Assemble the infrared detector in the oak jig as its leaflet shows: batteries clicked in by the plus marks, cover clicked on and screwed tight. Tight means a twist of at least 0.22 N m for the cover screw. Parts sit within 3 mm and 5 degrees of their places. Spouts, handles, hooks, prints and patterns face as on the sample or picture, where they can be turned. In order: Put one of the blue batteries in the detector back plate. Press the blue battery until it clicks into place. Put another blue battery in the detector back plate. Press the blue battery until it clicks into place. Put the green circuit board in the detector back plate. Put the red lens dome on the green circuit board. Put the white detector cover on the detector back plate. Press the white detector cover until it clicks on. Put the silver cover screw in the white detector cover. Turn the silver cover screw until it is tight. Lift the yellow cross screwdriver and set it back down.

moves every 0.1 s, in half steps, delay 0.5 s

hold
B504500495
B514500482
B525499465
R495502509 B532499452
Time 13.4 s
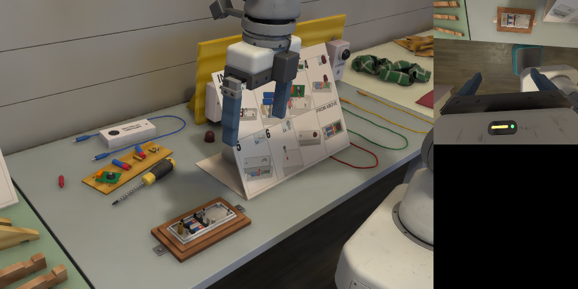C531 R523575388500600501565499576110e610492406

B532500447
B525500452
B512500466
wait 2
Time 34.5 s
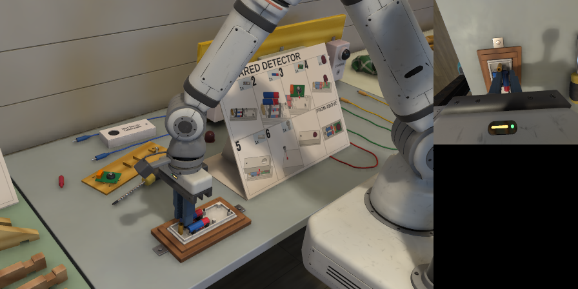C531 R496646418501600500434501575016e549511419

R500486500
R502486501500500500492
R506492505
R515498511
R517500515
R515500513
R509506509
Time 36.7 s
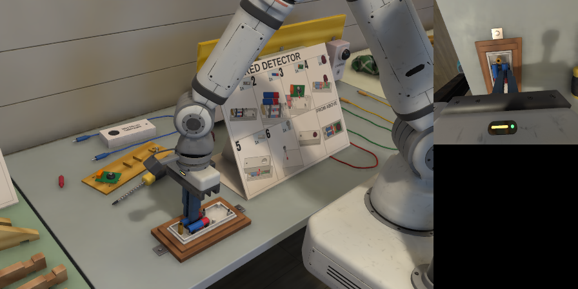C531 R500646421501600500434501575006e550510421

R398500582500564500500
R397508583501564498500
R396514585500564500500
R397518583500564500500
R402522580500562500500
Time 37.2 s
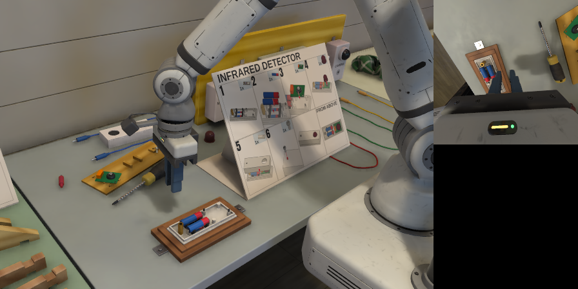C531 R485634433500600499462501592025e551510426

R421536561502550501500
R447548543502534501500
R473546520502518501500
R491538506
R498520499
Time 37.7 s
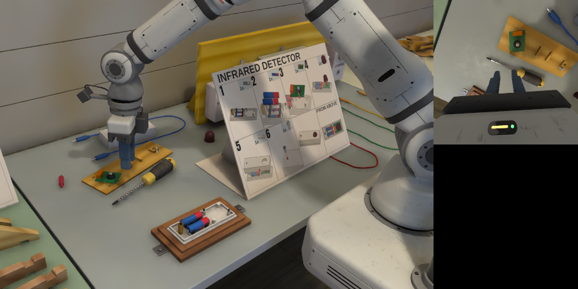C531 R460637453501600499514501599025e536523435

R501508498
hold
hold
hold
hold
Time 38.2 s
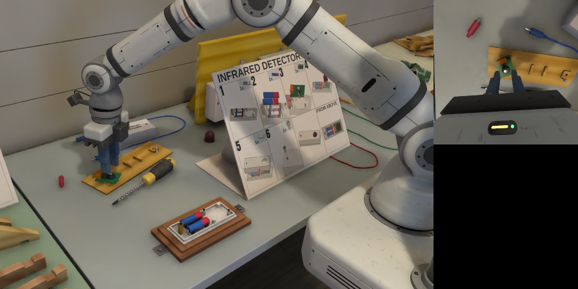C531 R451647461501600500536500593025e526538441

hold
R500500500500492500500
R500502500500484500500
R499506502499476502500
R499510502500470503500
R499512502502472501500
R500514500500480500500
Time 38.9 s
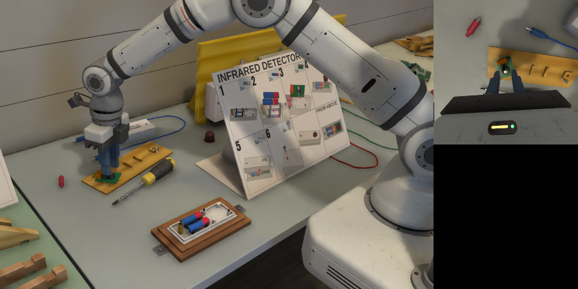C531 R451648461501600500535500594025e526538441

R500516500500490500500
R500516500
R501510498
R500504500
R500500500
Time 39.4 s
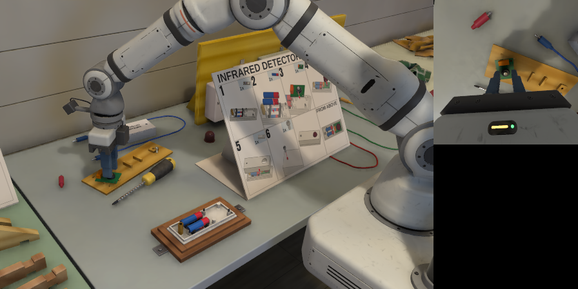C531 R450650461500600500513500599025e525539442

R500500500500500500475
hold
hold
hold
hold
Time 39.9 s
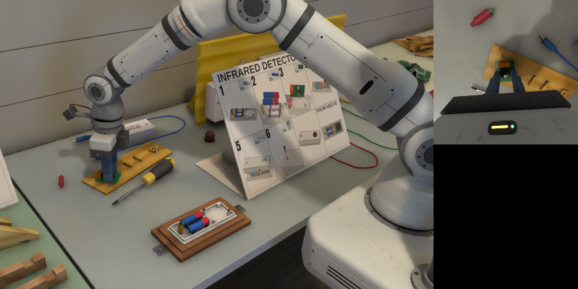C531 R450653461500600500510500599025e524541442

hold
R500484500
R501466498
R508444496500498500500
R520430490500492500500
R545434479500484500500
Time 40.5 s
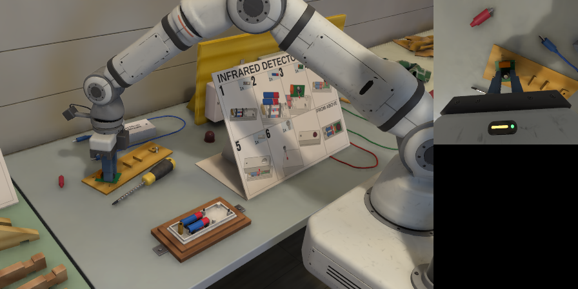C531 R450653461500600500510500599019e524541442

R570450465500474500500
R593468454500466500500
R606476446501460498500
R613482444500458497500
R616486443500458497500
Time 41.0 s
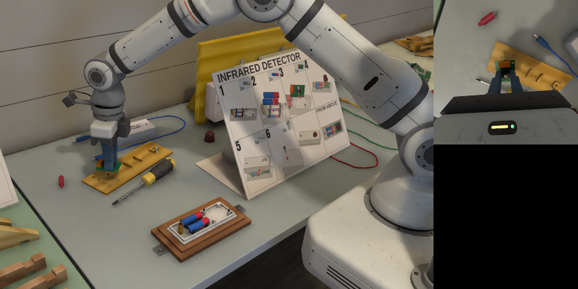C531 R452642460499600500508500600019e528534440

R616492443500458500500
R616496443500458500500
R613498444500458497500
R605504448500460497500
R581520460500470500500
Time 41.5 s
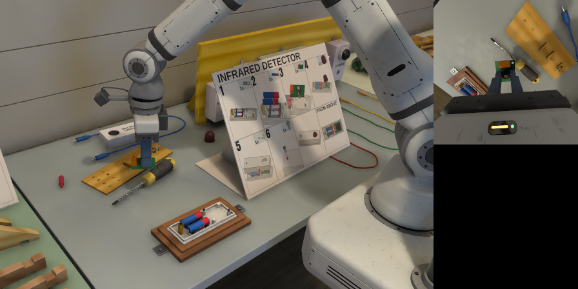C531 R476633448499600500477500597019e546515433

R554536473500480500500
R525540486
R509534494498496499500
R503520500
R500508500500500500500
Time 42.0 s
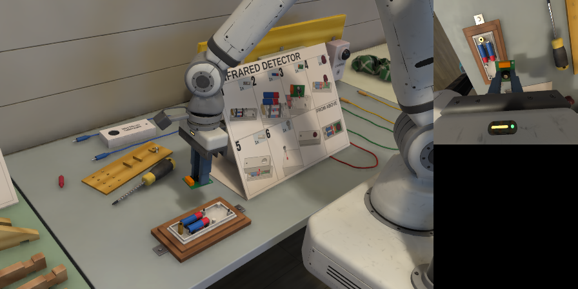C531 R506633433500600500442500581019e564502426

hold
hold
R499498502
hold
hold
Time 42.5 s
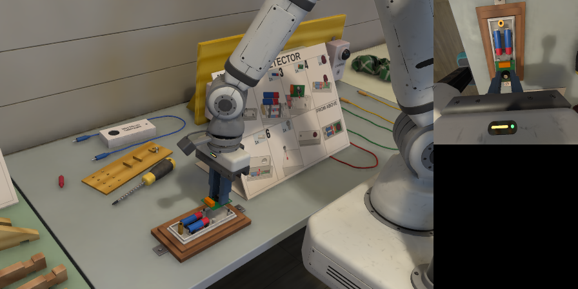C531 R514641430500600499434501575019e562503425

hold
R503508500502500497500
R504516501506498495500
R502522501
R502522501502500497500
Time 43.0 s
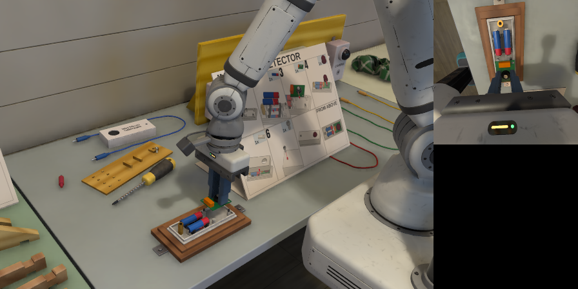C531 R514641430500600500434500575019e562503425

R502518501
R501514498
R501510498
R500510500
hold
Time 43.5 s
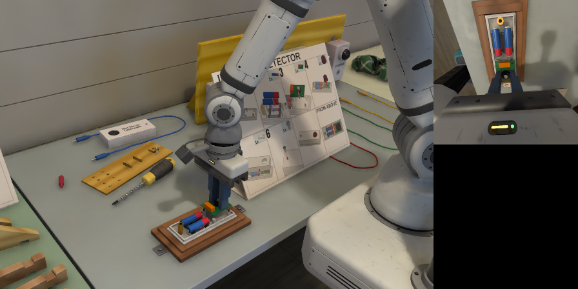C531 R514645430503600503434500575019e559505424

hold
hold
R502500501
R502500501500500500510
R500500500500500500507
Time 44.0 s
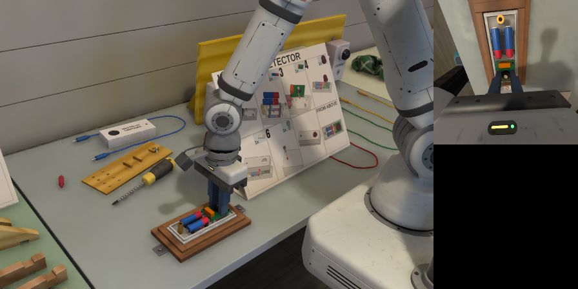C531 R514648430503600503434500575019e555507424

hold
R500500500
hold
hold
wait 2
R500484500
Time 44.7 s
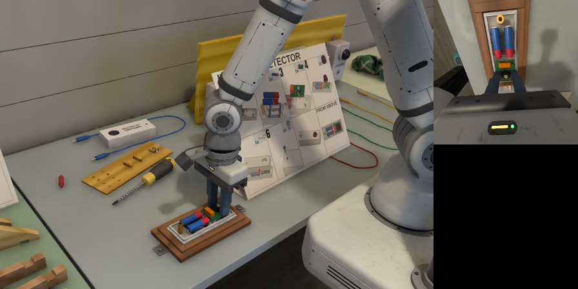C531 R514648430503600503434500575026e555507424

R500466500
R500442503
R500424510500500500512
R498414523500502500500
R497410535501504498500
R496404554501504498500
R495398568502504497500
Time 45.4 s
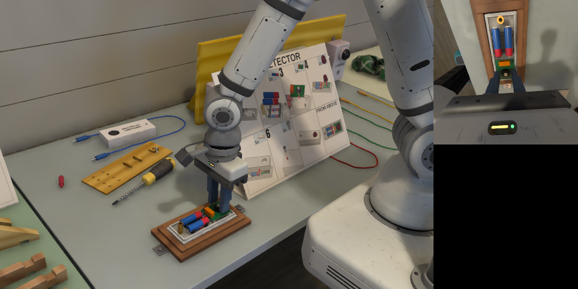C531 R514644430503600503434500575026e559505424

R496396574502506497500
R495396575502506497500
R495396575502506497500
R494398580502508497500
R494406587502508497500
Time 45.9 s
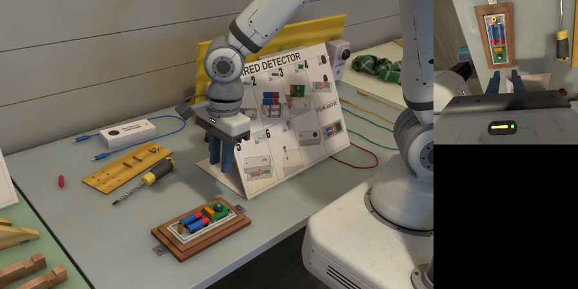C531 R514619439504600503436500577026e580496426

R492418599502508497500
R491434610504510495500
R491452617504510495500
R491472625504510495500
R493490629504512495500
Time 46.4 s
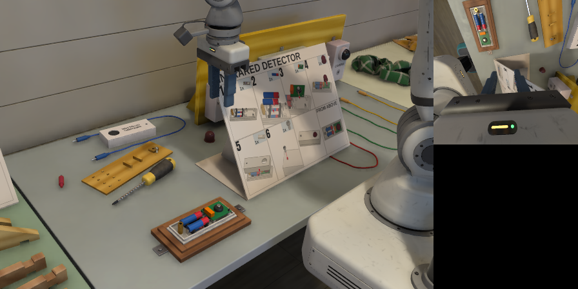C531 R512594458506600504440500580038e587494427

R491516627504514495500
R492540620505512496500
R494572597506512495500
R495600571504512495500
R496620539504510495500
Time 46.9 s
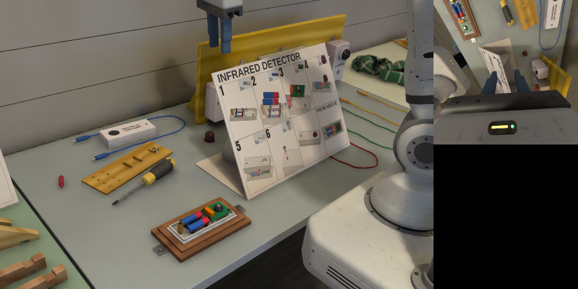C531 R510577487510599505447501585038e581497436

R500628517502508497500
R500630503504508498500
R500630500504508498500
R501628498501506498500
R501622498501506498500
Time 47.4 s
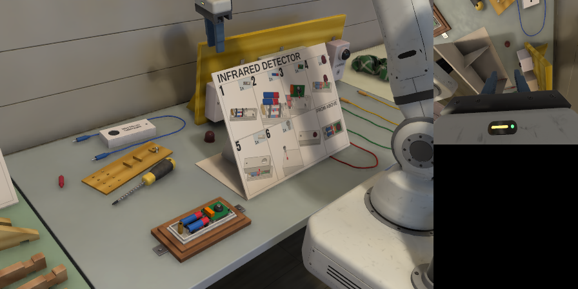C531 R509591514515599506458501591038e568507453

R503602500501506498500
R501582498
R500558500
R500540500
R500518500
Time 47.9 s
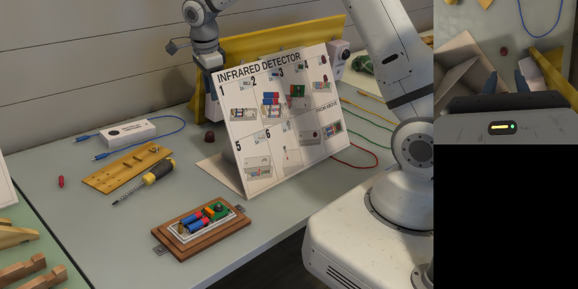C531 R509625517519598507464500593038e557517462

hold
R500498500
hold
hold
hold
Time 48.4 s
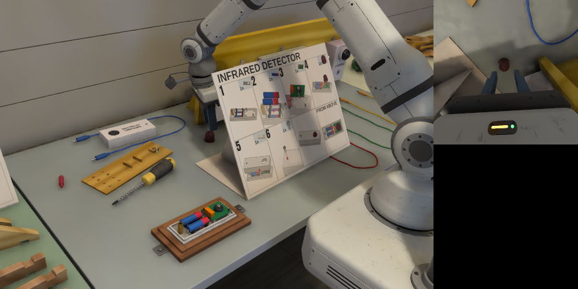C531 R509645517520598507467500594038e550526468

hold
R498506496
R498514493
R499518494
R500520497
R498520499
R500520500
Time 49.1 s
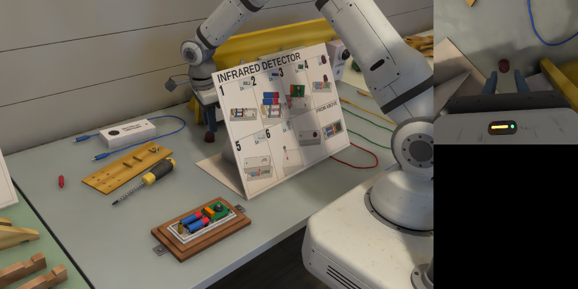C531 R509646517520598507466500594038e550526468

R500518500
R501516498
hold
hold
R500500500
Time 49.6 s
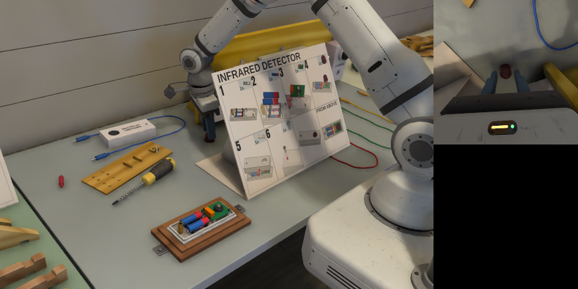C531 R508651516520598507466500594038e548528469

R500500500500500500495
hold
R500500500500500500495
R500500500500500500495
hold
hold
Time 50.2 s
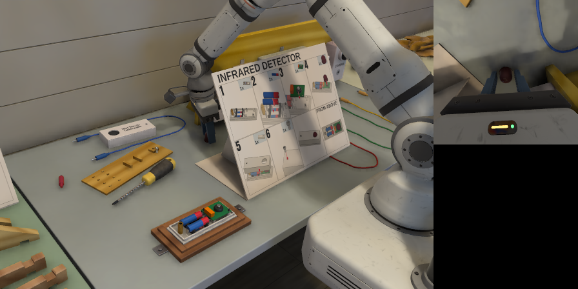C531 R508654516520598507466500594038e547530470

hold
R500498500500500500495
hold
R500498500500500500495
R500500500500500500504
hold
